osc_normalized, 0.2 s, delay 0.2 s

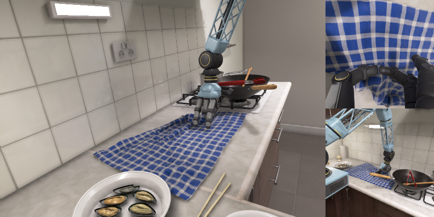R 639 -132 8, 1 16 -99, 6 99 16, 0, tips 0 -16 158, 30 94 176, 0 8 160, -30 94 176. Camera 310 746 390, 53 -79 -31, -84 -52 -12

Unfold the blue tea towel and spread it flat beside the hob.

[0.000, 0.000, 0.000, 0.000, 0.000, 0.000, 0.94, 0.000, -0.086, 0.021, 0.000, 0.087, -0.048, 0.000, 0.117, 0.029, 0.000, 0.091, -0.047]
